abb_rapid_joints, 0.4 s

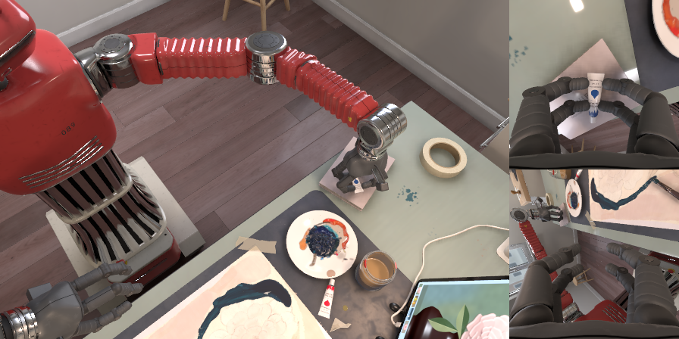R joints 97 31 -52 93 107 -80 153, 580 -7 956, 0 76 -65, 0 -65 -76, 36, tips 18 -26 146, 18 26 146, -18 26 146, -18 -26 146. L joints 106 57 -82 57 -95 97 -114, 633 556 772, 0 1 -100, -41 -91 -1, 16, tips 18 17 130, 18 -14 130, -18 -13 129, -18 14 129. Torso joints 200. Camera 834 84 1603, -40 31 -86, 62 79 -1
T_ROB_R: MoveAbsJ [96.8,30.7,-52.0,93.1,107.4,-79.6,153.1], vmax, fine, tool0;
T_ROB_R: g_MoveTo 35.9;
T_ROB_R: Set_thumb [18.4,-25.9,146.5];
T_ROB_R: Set_index [18.4,26.1,146.4];
T_ROB_R: Set_middle [-18.4,26.0,146.4];
T_ROB_R: Set_ring [-18.4,-25.9,146.4];
T_ROB_L: MoveAbsJ [106.3,57.2,-81.7,57.3,-94.8,97.2,-114.5], vmax, fine, tool0;
T_ROB_L: g_MoveTo 15.8;
T_ROB_L: Set_thumb [18.4,17.3,129.9];
T_ROB_L: Set_index [18.4,-14.5,130.0];
T_ROB_L: Set_middle [-18.4,-12.9,129.3];
T_ROB_L: Set_ring [-18.4,13.6,129.5];
Set_torso [199.9];

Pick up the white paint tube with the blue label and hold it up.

T_ROB_R: g_MoveTo 35.6;
T_ROB_R: Set_thumb [18.4,-26.6,146.4];
T_ROB_R: Set_index [18.4,25.6,146.4];
T_ROB_R: Set_middle [-18.4,25.6,146.4];
T_ROB_R: Set_ring [-18.4,-25.6,146.4];
T_ROB_L: MoveAbsJ [111.9,55.9,-80.0,56.9,-94.7,103.7,-110.0], vmax, fine, tool0;
T_ROB_L: g_MoveTo 0.1;
T_ROB_L: Set_thumb [18.4,4.7,122.9];
T_ROB_L: Set_index [18.4,4.3,118.2];
T_ROB_L: Set_middle [-18.4,3.2,119.6];
T_ROB_L: Set_ring [-18.4,-3.6,118.8];
